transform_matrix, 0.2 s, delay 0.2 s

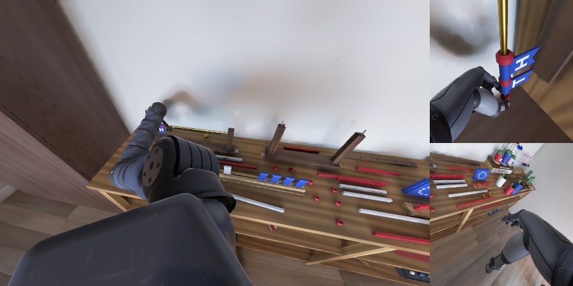R 510 -201 1177, 0 0 -100, 100 0 0, 96, tips 15 -12 123, 21 106 124, 4 106 125, -13 107 122, -28 104 102. L -70 830 981, -79 30 -53, -49 -83 26, 8, tips 16 -30 124, 16 -62 126, 7 -45 63, -10 -43 56, -22 -42 51. Base. Head 70 46. Camera 77 76 1487, 24 65 -72, 94 -34 0
right matrix: 0.000 1.000 0.000 0.510 1.000 0.000 0.000 -0.201 0.000 0.000 -1.000 1.177; gripper: 0.096; thumb: 0.015 -0.012 0.123; index: 0.021 0.106 0.124; middle: 0.004 0.106 0.125; ring: -0.013 0.107 0.122; little: -0.028 0.104 0.102
left matrix: 0.358 -0.490 -0.795 -0.070 -0.466 -0.831 0.303 0.830 -0.809 0.262 -0.526 0.981; gripper: 0.008; thumb: 0.016 -0.030 0.124; index: 0.016 -0.062 0.126; middle: 0.007 -0.045 0.063; ring: -0.010 -0.043 0.056; little: -0.022 -0.042 0.051
base: 0.000 0.000 0.000
head: 1.222 0.801

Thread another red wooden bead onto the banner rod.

left matrix: 0.357 -0.490 -0.795 -0.046 -0.467 -0.831 0.303 0.815 -0.809 0.263 -0.525 0.980; gripper: 0.000; thumb: 0.018 -0.047 0.119; index: 0.018 -0.046 0.120; middle: 0.007 -0.044 0.063; little: -0.021 -0.042 0.051
head: 1.220 0.800
